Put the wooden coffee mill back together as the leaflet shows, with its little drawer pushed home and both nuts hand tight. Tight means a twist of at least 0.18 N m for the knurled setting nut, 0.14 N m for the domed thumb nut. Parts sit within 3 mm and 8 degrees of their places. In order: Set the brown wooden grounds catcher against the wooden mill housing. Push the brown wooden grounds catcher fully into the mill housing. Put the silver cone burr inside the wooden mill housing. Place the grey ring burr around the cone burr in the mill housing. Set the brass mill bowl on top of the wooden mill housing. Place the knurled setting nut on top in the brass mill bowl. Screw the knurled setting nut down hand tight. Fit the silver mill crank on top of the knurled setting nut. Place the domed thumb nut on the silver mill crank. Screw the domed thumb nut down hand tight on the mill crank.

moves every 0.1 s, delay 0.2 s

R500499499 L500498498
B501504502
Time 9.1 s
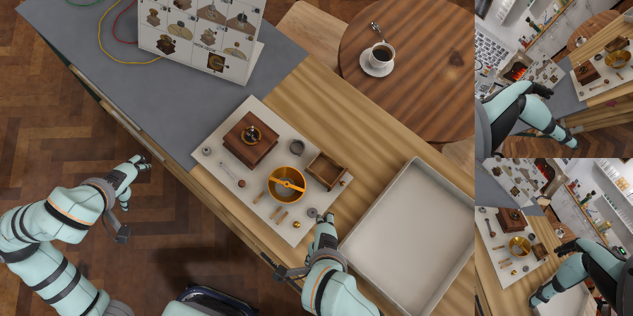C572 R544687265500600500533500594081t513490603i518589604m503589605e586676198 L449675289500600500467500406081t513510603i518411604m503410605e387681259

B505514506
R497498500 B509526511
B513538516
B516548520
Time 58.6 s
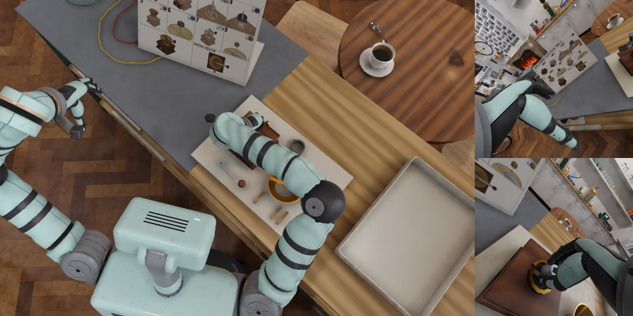C572 R511739349501600500574499567024t514519604i518555605m503557606e547677283 L418675333500600500481500402081t513510603i518411604m503410605e361681294

R500504499
R500504498
R500504499
R501504499
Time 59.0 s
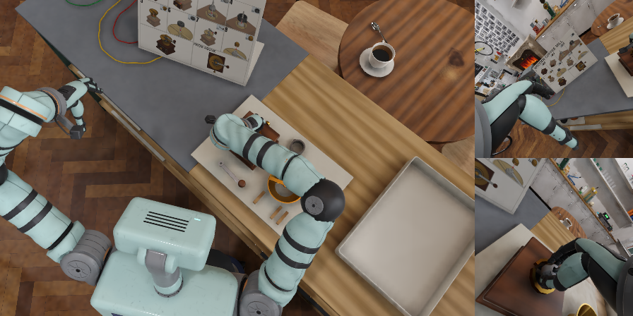C572 R511741349501600500574499567024t513519604i518555605m503557605e547677283 L418675333500600500481500402081t513510603i518411604m503410605e361681294

R501503499
R500498499
hold
hold
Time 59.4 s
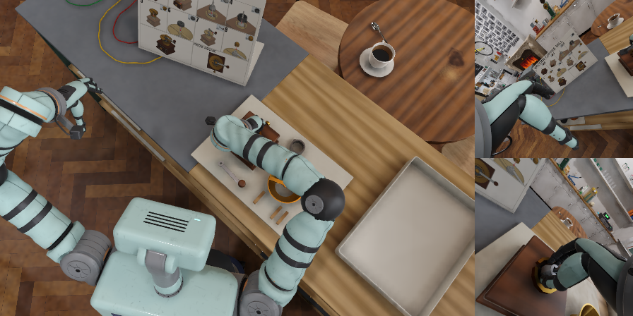C572 R511743349501600500574499567024t513520604i518555605m503557605e547678284 L418675333500600500481500402081t513510603i518411604m503410605e361681294

hold
hold
hold
Rt501513497i500493498m500493498
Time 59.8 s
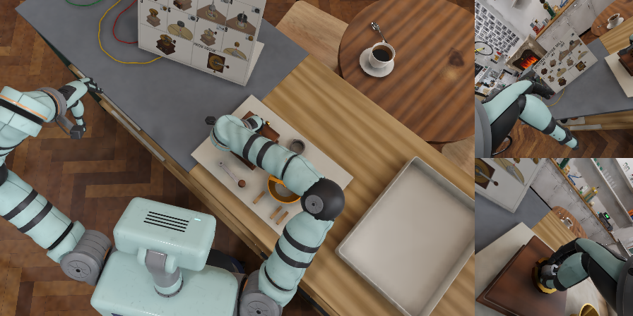C572 R511743349501600500574499567024t513520604i518555605m503558605e547678284 L418675333500600500481500402081t513510603i518411604m503410605e361681294

Rt500505499i500498499m500497499
Rt500499500i500501500m500501500
Ri500501500
Rt500498500i500502500m500502500
Rt500497500i500502500m500503500
Rt500494500i500506500m500506500
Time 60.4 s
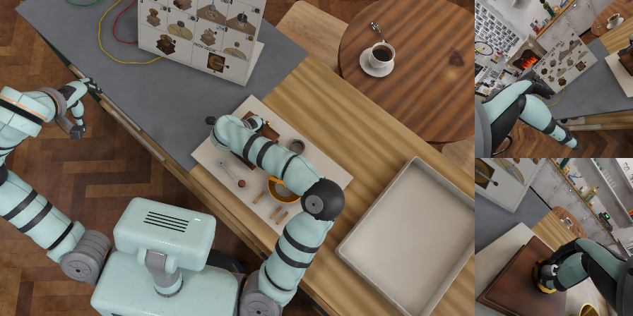C572 R511743349501600500574499567026t513519604i518556605m503559606e547678284 L418675333500600500481500402081t513510603i518411604m503410605e361681294

Ri500508500
Rt500493500i500509500m501506500
Rt501493501i500509501m501505500
Rt501492501i500508501
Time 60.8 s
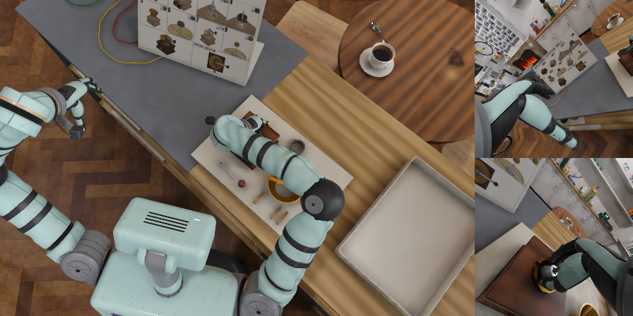C572 R511743349501600500574499567030t512518604i518559604m503562605e547678284 L418675333500600500481500402081t513510603i518411604m503410605e361681294

hold
R500499499t501492501
R500488498t501491501i500498500
R500473498i500496500
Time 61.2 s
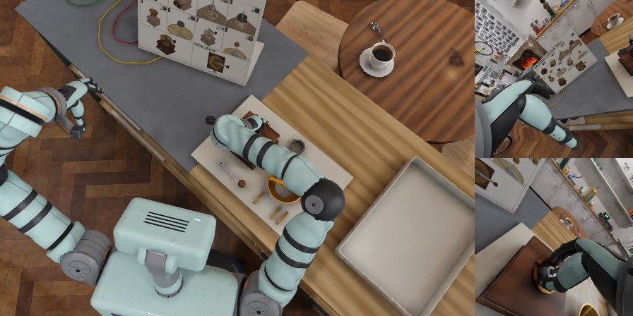C572 R511742349501600500574499567036t512517604i518568605m504563605e547678284 L418675333500600500481500402081t513510603i518411604m503410605e361681294

R500459498t501500500i500496500m499499500
R502452498500501500500t500505499m499498500
R512461497500504500500m500497500
R524477496500508500500m500498500
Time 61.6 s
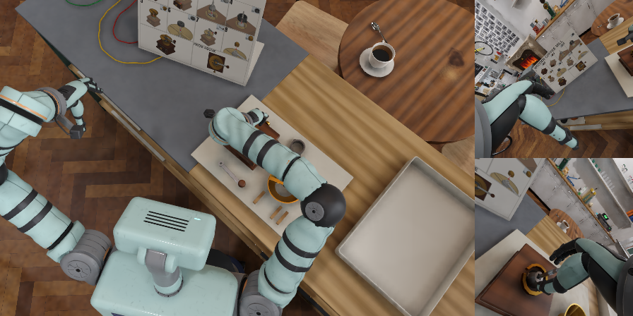C572 R511729349501600500574499567043t513510605i518564605m504566605e546674280 L418675333500600500481500402081t513510603i518411604m503410605e361681294

R534501496500511500500
R539522495500513500500
R541531495500514500500
R540532494500514500500
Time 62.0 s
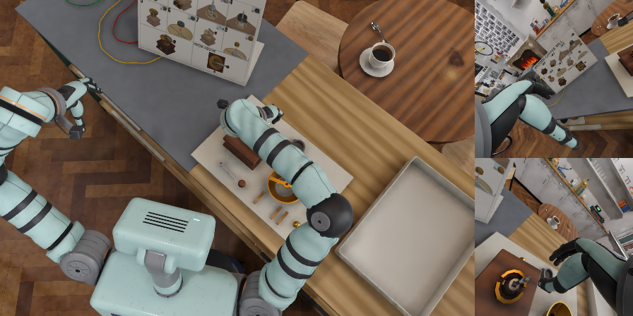C572 R522724348500600500583500556037t513515604i518564605m503564605e549671275 L418675333500600500481500402081t513510603i518411604m503410605e361681294

R539532494500514500500
R538531494500513500500
R532526495500511500500
R524519496500508500500
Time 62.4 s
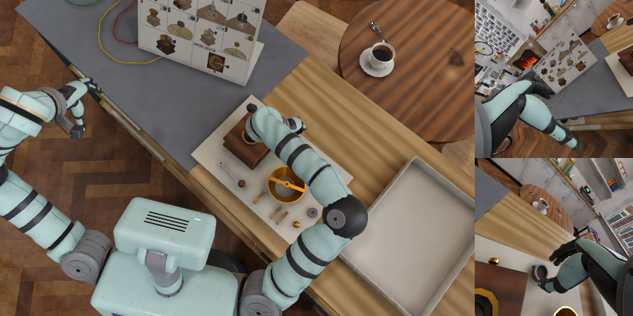C572 R538737346500600500592500540037t513515604i518564605m503564605e558677276 L418675333500600500481500402081t513510603i518411604m503410605e361681294

R514510497500505500500
R506503498
R502500499
hold
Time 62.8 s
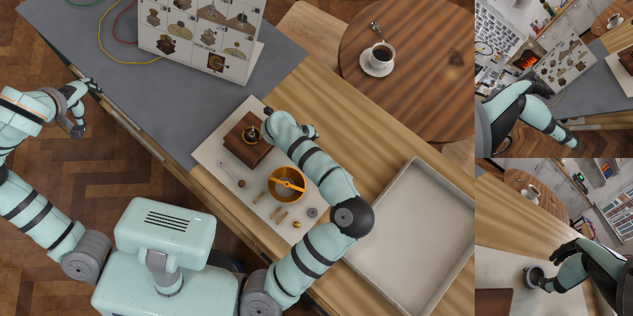C572 R549747345499600500596501527037t513515604i518564605m503564605e563682276 L418675333500600500481500402081t513510603i518411604m503410605e361681294

R500499499
hold
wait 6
R499509498500501499500t500494500i500505500m500506500
R499519498t500489500i500511500m500512500
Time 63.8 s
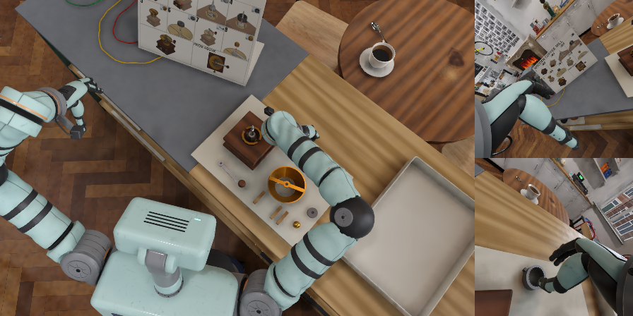C572 R549747345499600500596501528037t513515604i518564605m503564605e563682276 L418675333500600500481500402081t513510603i518411604m503410605e361681294

R500521498t500489500i500511500
R500519498
R500514499
R500510499
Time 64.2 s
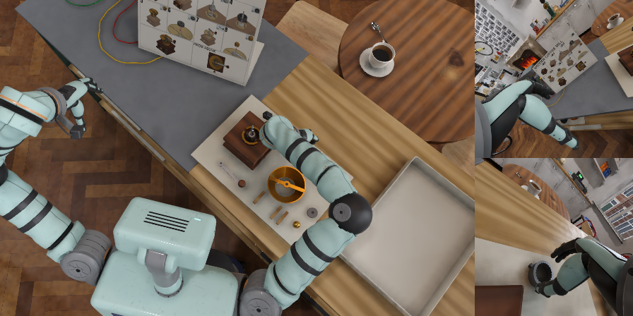C572 R549755345500600500596500527057t513505604i518574606m503574605e563684278 L418675333500600500481500402081t513510603i518411604m503410605e361681294

R500505498
R500501498
hold
hold
